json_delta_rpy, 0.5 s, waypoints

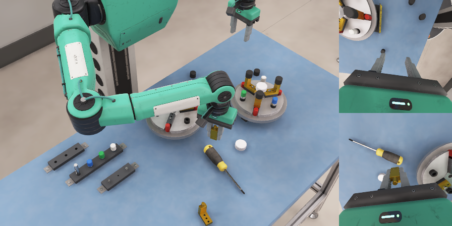R 616 -104 104, 1 0 -100, -92 -40 -1, 22. L 394 239 198, 0 0 -100, -100 0 0, 56. Base. Camera 1135 -741 1116, -50 43 -75, 66 75 0

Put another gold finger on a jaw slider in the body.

{"right": {"position": {"x": -118.0, "y": -51.0, "z": 24.7}, "rotation": {"roll": 0.2, "pitch": 0.7, "yaw": 6.0}, "grip": 0.00}, "left": {"position": {"x": -0.2, "y": -0.6, "z": 0.2}, "rotation": {"roll": 0.1, "pitch": -0.1, "yaw": 0.0}}, "base": {"forward": 0.1, "left": -0.2, "turn_left": 0.0}}
